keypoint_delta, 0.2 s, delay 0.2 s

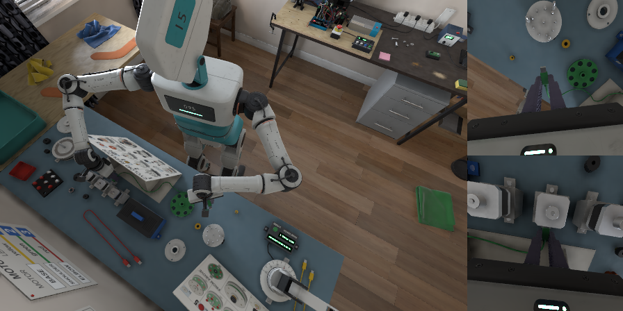R -616 1067 359, -1 100 -2, -86 0 51, 15. L -96 931 204, 0 100 0, -97 0 -25, 15. Base. Camera 1100, 1 91 42, 100 -1 0

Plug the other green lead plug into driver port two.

R496500491486500507512499492 L500500500514500504486500496 B500500500
